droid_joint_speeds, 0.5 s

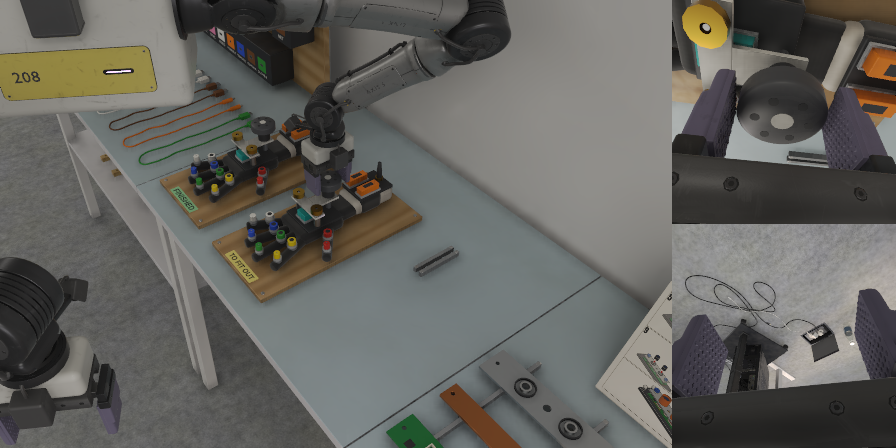R joints 69 13 -76 89 69 -98 72, 518 13 336, 0 0 -100, 0 100 0, 94. L joints -33 77 -85 126 -37 -55 142, -133 367 118, 0 0 -100, -49 87 0, 63. Torso joints 542. Base. Camera 936 260 958, -74 8 -67, 12 99 -1

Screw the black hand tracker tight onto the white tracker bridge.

[0.00, 0.00, 0.00, 0.00, 0.00, 0.00, 0.00, 0.00, 0.01, 0.01, -0.01, 0.00, 0.00, 0.01, -0.06, 0.51, 0.000, 0.000, 0.000, 0.000]
